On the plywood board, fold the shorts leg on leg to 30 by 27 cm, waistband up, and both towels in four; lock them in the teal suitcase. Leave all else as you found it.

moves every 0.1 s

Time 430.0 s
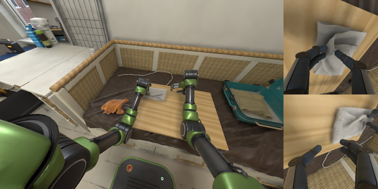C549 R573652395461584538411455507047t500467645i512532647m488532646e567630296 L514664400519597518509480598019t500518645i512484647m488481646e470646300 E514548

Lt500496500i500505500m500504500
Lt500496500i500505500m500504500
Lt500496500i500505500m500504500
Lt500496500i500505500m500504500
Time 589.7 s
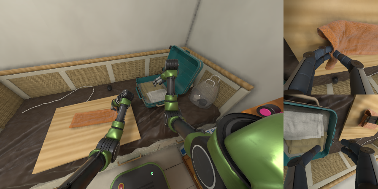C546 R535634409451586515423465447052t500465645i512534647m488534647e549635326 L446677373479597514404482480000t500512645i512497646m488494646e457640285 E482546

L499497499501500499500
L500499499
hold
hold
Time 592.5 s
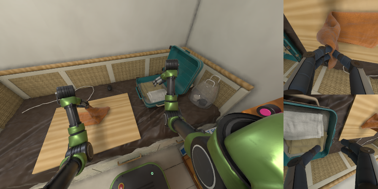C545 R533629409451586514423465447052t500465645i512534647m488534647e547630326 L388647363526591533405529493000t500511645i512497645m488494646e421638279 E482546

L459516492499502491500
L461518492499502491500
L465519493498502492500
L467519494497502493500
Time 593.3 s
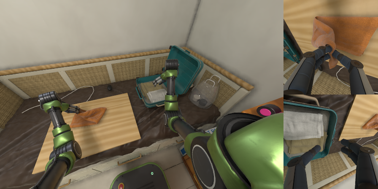C545 R533629409451586514423465447052t500465645i512534647m488534647e547630326 L368659359541587527410544494000t500511645i512497645m488494646e407633278 E482546

L479524496497500497500
L481524497497501497500
L483524497497500497500
L484524497497500497500
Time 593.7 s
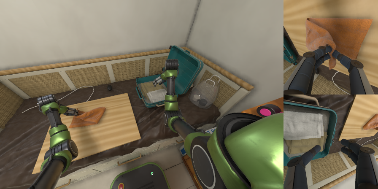C545 R533629409451586514423465447052t500465645i512534647m488534647e547630326 L361668358544587523412547493000t500511645i512497645m488494646e403630278 E482546

L486523497498500497500
L488521497498500497500
L492514497
hold
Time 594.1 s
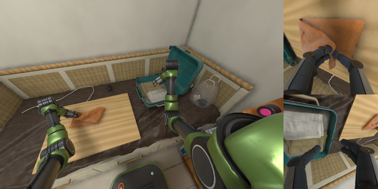C545 R533629409451586514423465447052t500465645i512534647m488534647e547630326 L358675357547586521414550492000t500511645i512497645m488494646e400627279 E482546

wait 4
L501499500
L502499501
hold
hold
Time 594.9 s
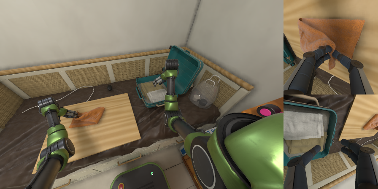C545 R533629409451586514423465447052t500465645i512534647m488534647e547630326 L358675358547586521414550492000t500511645i512497645m488494646e400627279 E482546

hold
hold
R493500497501499500500t500505500i500495500m500495500 L502494499500500501500
R485500495 L504488499501500502500
R477501493502497500500t500505500i500495500m500495500 L507481499502500503500
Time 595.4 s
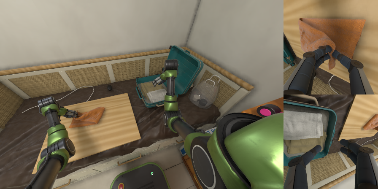C545 R531629409451586515423466446046t500468645i512531647m488531647e547630325 L358674358546586521413549492000t500511645i512497645m488494646e400628279 E482546

R473501493503497500500t500504499i500497499 L509478500502500503500
R470503492503496500500t500511497i500491498m500491498 L511475500502500503500
R468504491503496500500t500504499i500497499m500497499 L513475500502500503500
R466505490503496500500t500498501i500501501m500501500 L515474500502499504500
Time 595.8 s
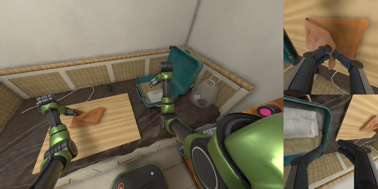C545 R522630406451586515425467442031t500476644i512524645m488525646e542633323 L361667358543587523411546493000t500511645i512497645m488495646e403630279 E482546

R464505490504496501500m500503501 L517473501503499504500
R462507490504496501500 L520472502503499505500
R460508489504495501500i500501500 L521472502503500505500
R459508488504495500500 L523473502503500505500
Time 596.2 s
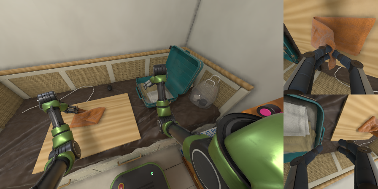C545 R512632404450585516428469438039t500471645i512528647m488528647e537635319 L366659358539588526410542493000t500511645i512497645m488495646e407632278 E482546

R459509488504495500500 L525474502503499505500
R459511488504495500500 L527477502503499505500
R459511488505495501500 L529478502502499506500m500523488
R459513487505495501500 L530479503502499506500
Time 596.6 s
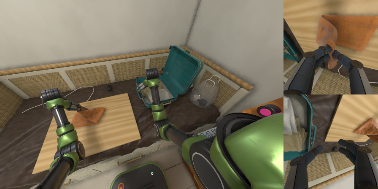C545 R498635400449584517431472433040t500471645i512528647m488528647e532638314 L374651359533590530407537493000t500511645i512497645m488495646e412635278 E482546

R459513488505495501500 L532480504502498507500
R460515488504495501500 L534482504502498507500
R462517488504496501500 L536483504502498507500
R464518489504496501500 L537484504502498506500
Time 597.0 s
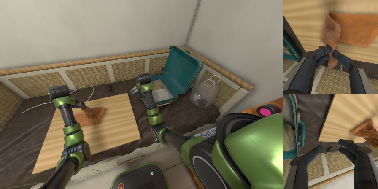C545 R485639397447583519435475428040t500471645i512528647m488528647e528641309 L384645361526591532405529492000t500511645i512497645m488495646e418636279 E482546

R465519489503496501500 L537486504501498506500
R467518489503496501500 L537488505501498506500
R469518490503496501500 L536490505501499505500
R472517490503496501500 L535491505501499505500
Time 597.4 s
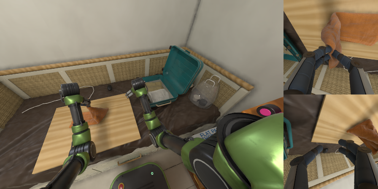C545 R473646393446582519439477424040t500471645i512528647m488528647e525643304 L397641363518592534403522490000t500511645i512497645m488495646e425638280 E482546

R474516491503497501500 L533492504501499504500
R477515492503497501500 L531493504501499504500
R480514493 L527494503501499504500
R487509495502498500500 L518496502
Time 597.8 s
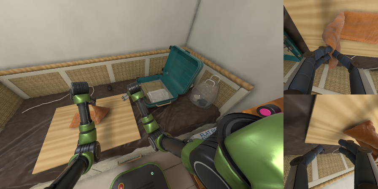C545 R465651391445581520442479422040t500471645i512528647m488528647e524644300 L405639364513593535402518489000t500511645i512497645m488495646e431638281 E482546

R493504497501499500500
L504499500
hold
hold
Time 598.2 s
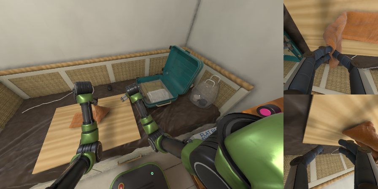C545 R463653390444581520443480421040t500471645i512528647m488528647e523645300 L409638365511593536402516489000t500511645i512498645m488495646e432638281 E482546

hold
hold
hold
R504500502501499500500 L506501501500499501500
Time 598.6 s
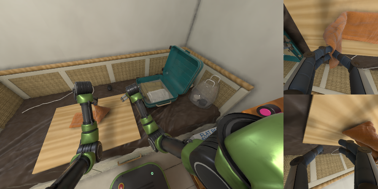C545 R463653390444581520443480421040t500471645i512528647m488528647e523645300 L409638365512593536402516489000t500511645i512498645m488495646e432638281 E482546

R508501505503497501500 L513503502
R512502507504496501500 L521506503500499502500
R515502509505495501500 L526508504500499502500
R516502509506495501500 L529511504500499503500
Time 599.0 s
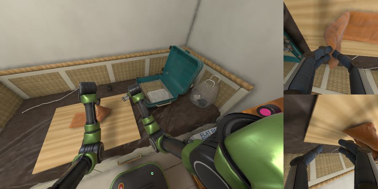C545 R465653392443579521446482418040t500471645i512528647m488528647e525645299 L414640366510593536402515488000t500511645i512498645m488495646e435639281 E482546

R517502510506494501500 L530513505
R516503510507493501500 L531516505500499503500
R516503510507493501500 L532517505500499503500
R515504509507493501500 L533519504500499503500
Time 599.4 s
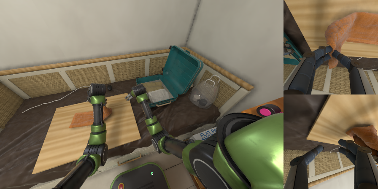C545 R471654396441577522452488413040t500471645i512528647m488528647e529647298 L424645368506593535402512487000t500511645i512498645m488495646e441640279 E482546

R515504509506493501500 L532520504500499502500
R514504508505492501500 L531522503499499502500
R513504508504491501500 L529523503
R511504507504491501500 L528524503498499501500
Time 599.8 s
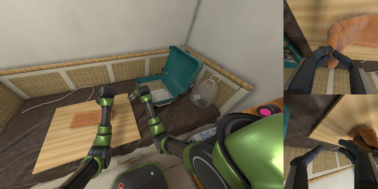C545 R475656399438576521460492409040t500471645i512528647m488528647e532648298 L434652369504594535401509486000t500511645i512498645m488495646e445641278 E482546

R510504506504492501500 L526524502498499501500
R508504505503492500500 L523524502
R507504504503493500500 L520523501499500501500
R505503503502493500500 L517521501499500501500
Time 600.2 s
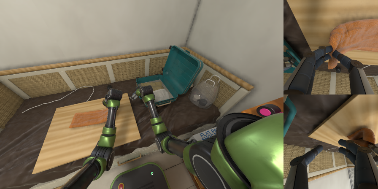C545 R478658401436575518468496405040t500471645i512528647m488528647e534648298 L441660370502594533401508485000t500511645i512498645m488495646e449642276 E482546

R504502502502495500500 L515519500
R503501501 L510513500
R502500500501498500500
hold
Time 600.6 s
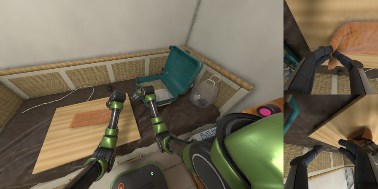C545 R479658401435574516472497404040t500471645i512528647m488528647e535648299 L445665370501595532401507485000t500511645i512498645m488496646e450643275 E482546

hold
L500499499
hold
hold
R499499499
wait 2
L501503500499499501500
L503508501497499502500
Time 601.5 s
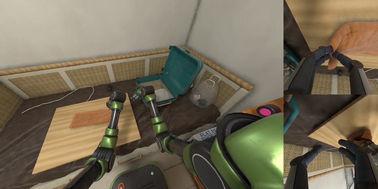C545 R479658401435574516473497404040t500471645i512528647m488528647e535648299 L445665370501595532401507485000t500511645i512498645m488496646e450643275 E482546

L505513503496499504500
L506517504495499504500
L507519504495499505500
L507520504495498505500
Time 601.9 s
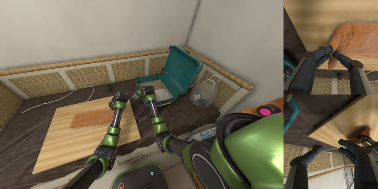C545 R479658401435574516473497404040t500471645i512528647m488528647e535648299 L447671371497596527401502483000t500511645i512498645m488496646e452641278 E482546

L508520504495498505500
L508520504495498505500
L506517504495499504500
L505514503496499503500
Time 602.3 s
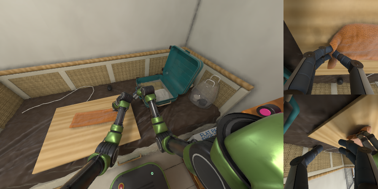C545 R479658401435574516473497404040t500471645i512528647m488528647e535648299 L449677373491597521402495481000t500511645i512498645m488496646e454638281 E482546

L503509502
hold
L501501500500500501500
L500500499
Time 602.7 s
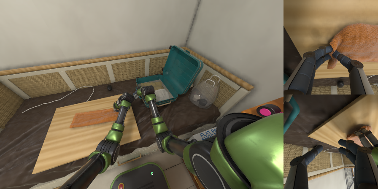C545 R479658401435574516473497404040t500471645i512528647m488528647e535648299 L450680374489598519402493481000t500511645i512498645m488496646e455637282 E482546

hold
hold
Lt500476486i500516491m500518490
Lt500491494i500501497m500502496
Lt500509500i500483501m500485500
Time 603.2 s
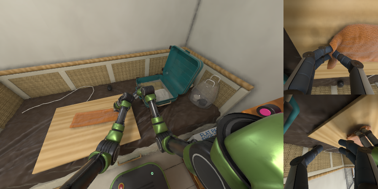C545 R479658401435574516473497404040t500471645i512528647m488528647e535648299 L450680374489598519402493481000t500511644i512496645m488495645e455637282 E482546

Lt500516501i500477501m500479501
Lt500519502i500476502m500477502
Lt500512501i500487501m500487501
Lt500504500i500495500m500495500
